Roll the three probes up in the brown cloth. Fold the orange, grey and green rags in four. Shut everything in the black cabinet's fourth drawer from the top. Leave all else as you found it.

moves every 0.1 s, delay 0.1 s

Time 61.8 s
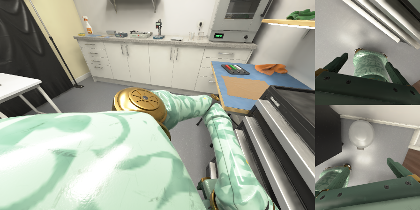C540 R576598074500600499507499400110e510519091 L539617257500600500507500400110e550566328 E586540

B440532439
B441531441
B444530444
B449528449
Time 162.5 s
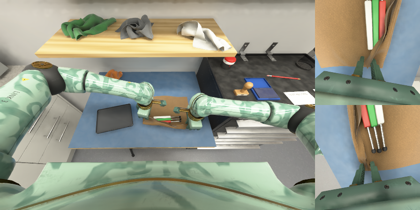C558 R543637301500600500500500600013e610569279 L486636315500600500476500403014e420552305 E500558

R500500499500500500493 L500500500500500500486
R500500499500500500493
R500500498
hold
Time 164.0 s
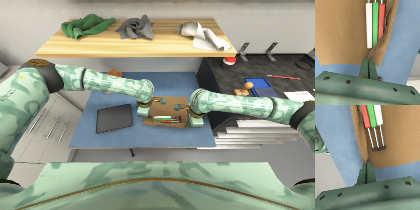C558 R543633301500600495500505600002e610567281 L486633314500600496480496402002e420551305 E500558

R500491503496500500500 L499494498496497500500
R500492504495500499500 L500493498496497500500
R501492506496500499500 L500493498496497501500
R501492507496500500500 L500493498495497501500
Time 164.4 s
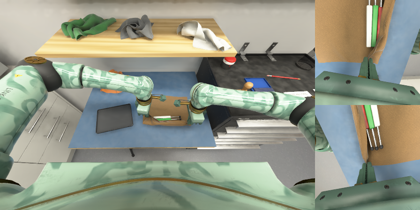C558 R543629303501599490500510599002e610564283 L485630314500599490484490402002e420549305 E500558

R500493508496500500500 L500494498495497500500
R500494508495500500500 L499496498495497500500
R500496508495500500500 L499497499495497500500
R500499508495500500500 L500499500495498501500
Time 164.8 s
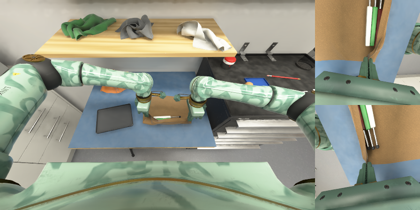C558 R543626306500599483500517599002e608562286 L485628313500599483489483402002e420548305 E500558

R500501508495500500500 L500500500495498501500
R500502509494500500500 L499501501494498500500
R500502509494500500500 L499500503494498500500
R500502508494500500500 L500501504494498500500
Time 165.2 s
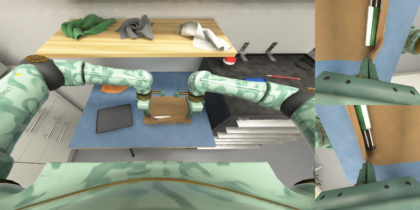C558 R543627310500597474500526597002e605562288 L485628314501597475492475404002e421548306 E500558

R500502508495500500500 L500501504494499501500
R500503508495500500500 L500502504494499501500
R499503507494500500500 L500502503494498501500
R500504507494500500500 L500503503494498500500
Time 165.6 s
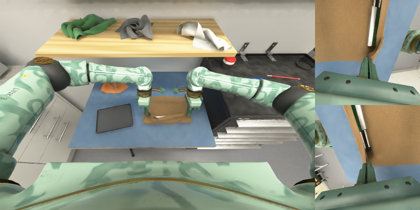C558 R543628313500594466500534594003e601562291 L485629316500594466494466406002e424550306 E500558

R500505507494500500500 L500503504494498500500
R500506506494500500500 L500504504494498501500
R500506505494500499500 L500505504494499502500
R500507505495500499500 L500506504494499501500
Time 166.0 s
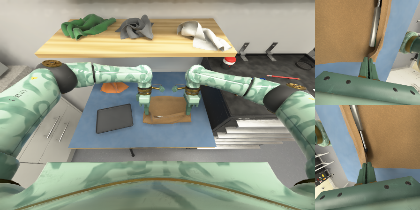C558 R543631316500591458500542591003e597563293 L485631317500591458497458409002e427552306 E500558

R500507505495500500500 L500506504495498501500
R500506504495500500500 L500505503496498501500
R501504503497500500500 L499504502497499500500
R500502501 L500502501
